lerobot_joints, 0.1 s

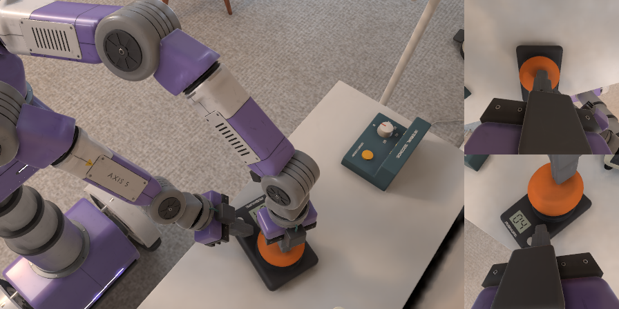R joints -52 94 -26 66 -33 -8 47, 527 285 52, 52 43 -74, 64 -77 0, 0. L joints 17 65 3 57 -22 49 -34, 613 297 107, 12 -7 -99, -50 -87 0, 0. Torso joints 322. Camera 704 37 908, -32 38 -87, 77 63 -1
{"right_j1.pos": -51.8, "right_j2.pos": 94.0, "right_j3.pos": -25.9, "right_j4.pos": 66.5, "right_j5.pos": -32.6, "right_j6.pos": -7.8, "right_j7.pos": 47.1, "right_grip.pos": 0, "left_j1.pos": 17.2, "left_j2.pos": 64.9, "left_j3.pos": 3.5, "left_j4.pos": 56.6, "left_j5.pos": -22.0, "left_j6.pos": 49.4, "left_j7.pos": -34.0, "left_grip.pos": 0, "t1.pos": 321.9}

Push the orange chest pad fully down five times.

{"right_j1.pos": -50.7, "right_j2.pos": 94.9, "right_j3.pos": -25.0, "right_j4.pos": 64.9, "right_j5.pos": -33.3, "right_j6.pos": -6.7, "right_j7.pos": 46.9, "right_grip.pos": 0, "left_j1.pos": 17.8, "left_j2.pos": 67.6, "left_j3.pos": 3.5, "left_j4.pos": 54.4, "left_j5.pos": -22.0, "left_j6.pos": 48.8, "left_j7.pos": -34.6, "left_grip.pos": 0, "t1.pos": 321.7}
